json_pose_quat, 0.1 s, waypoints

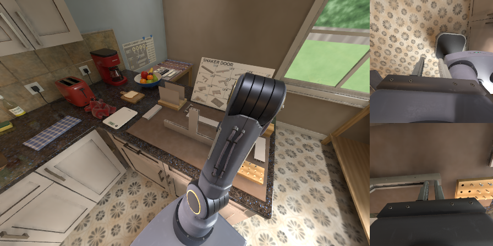R 167 -535 1008, 0 -1 -100, -97 -26 0, 14. L 200 330 1126, 0 0 -100, 0 -100 0, 36. Base. Head -46 45. Camera 27 -58 1592, 49 -51 -70, -72 -69 0
{"right": {"position": [0.167, -0.535, 1.008], "rotation": [0.002, 0.794, -0.608, 0.003], "gripper": 0.014}, "left": {"position": [0.200, 0.330, 1.126], "rotation": [0.001, 1.000, 0.000, 0.001], "gripper": 0.036}, "base": [0.000, 0.000, 0.000], "head": [-0.803, 0.781]}

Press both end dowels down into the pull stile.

{"right": {"position": [0.166, -0.536, 1.005], "rotation": [0.002, 0.793, -0.610, 0.000]}, "left": {"position": [0.200, 0.329, 1.126], "rotation": [0.000, 1.000, 0.003, 0.000]}, "base": [0.000, 0.000, 0.001]}
